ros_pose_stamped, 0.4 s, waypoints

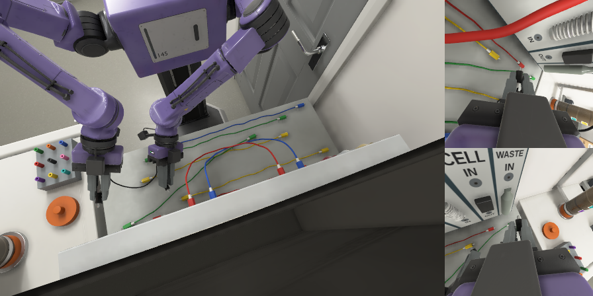R 527 -314 234, 59 -43 -68, -28 -90 33, 14. L 514 -177 100, 68 -35 -64, 24 -72 65, 14. Base. Camera 717 -67 776, -34 13 -93, 34 94 0
right_pose: {position: {x: 0.5268, y: -0.3135, z: 0.2341}, orientation: {x: 0.914, y: -0.076, z: 0.340, w: 0.207}}
right_gripper: {position: 0.0141}
left_pose: {position: {x: 0.5142, y: -0.1767, z: 0.1004}, orientation: {x: 0.874, y: 0.241, z: 0.313, w: 0.284}}
left_gripper: {position: 0.0144}
base: {forward: 0.0000, left: 0.0000, turn_left: 0.000}

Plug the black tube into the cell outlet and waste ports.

right_pose: {position: {x: 0.5818, y: -0.3300, z: 0.2572}, orientation: {x: 0.921, y: 0.042, z: 0.334, w: 0.197}}
right_gripper: {position: 0.0082}
left_pose: {position: {x: 0.5828, y: -0.2574, z: 0.1037}, orientation: {x: 0.863, y: 0.144, z: 0.308, w: 0.375}}
left_gripper: {position: 0.0085}
